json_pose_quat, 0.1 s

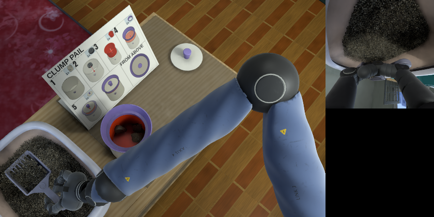R 787 142 150, 54 45 -71, -69 72 -7, 0, tips 0 -3 165, 15 -26 119, -15 32 178. Base. Camera 444 -27 1173, 30 -26 -92, -65 -76 0
{"arm": {"position": [0.787, 0.142, 0.150], "rotation": [0.363, -0.359, 0.852, 0.113], "gripper": 0.000, "thumb": [0.000, -0.003, 0.165], "index": [0.015, -0.026, 0.119], "middle": [-0.015, 0.032, 0.178]}, "base": [0.000, 0.000, 0.000]}

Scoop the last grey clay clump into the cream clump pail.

{"arm": {"position": [0.780, 0.172, 0.150], "rotation": [0.356, -0.357, 0.855, 0.120], "thumb": [0.000, 0.003, 0.162], "index": [0.015, -0.026, 0.120], "middle": [-0.015, 0.014, 0.173]}, "base": [0.000, 0.000, 0.002]}
